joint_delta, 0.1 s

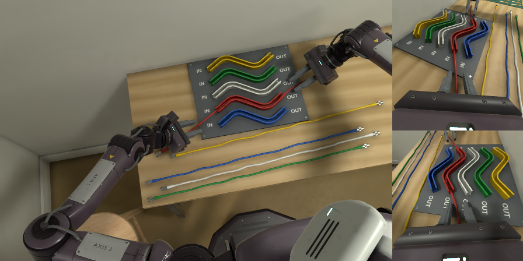R joints 84 33 -117 53 -45 60 -156, 579 -168 28, -16 72 -67, 98 21 -1, 26. L joints 75 70 -106 104 -21 18 -125, 491 180 30, 29 -71 -65, -93 -37 -1, 26. Torso joints 676. Base. Camera 110 169 1112, 32 1 -95, -16 -98 -6

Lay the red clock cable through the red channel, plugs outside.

R500501500500500500500500 L500501500500500501500500 B500500500
